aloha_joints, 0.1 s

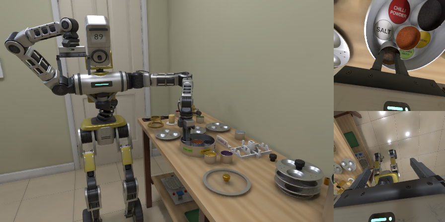R joints 153 33 -109 98 -37 101 -118, 317 -126 432, 0 0 -100, 0 -100 0, 110. L joints 94 73 -108 100 -92 75 -63, 412 396 58, 0 0 -100, 100 0 0, 30. Torso joints 386. Base. Camera 1472 -84 557, -91 32 -28, 33 94 -2
[1.638, 1.282, -1.893, 1.744, -1.600, 1.313, -1.107, 0.27, 2.668, 0.568, -1.903, 1.711, -0.642, 1.768, -2.063, 1.00, 0.386, 0.000, 0.000, 0.000]

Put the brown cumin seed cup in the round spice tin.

[1.622, 1.278, -1.898, 1.740, -1.607, 1.294, -1.105, 0.31, 2.668, 0.568, -1.903, 1.711, -0.642, 1.768, -2.063, 1.00, 0.386, 0.000, 0.000, 0.000]
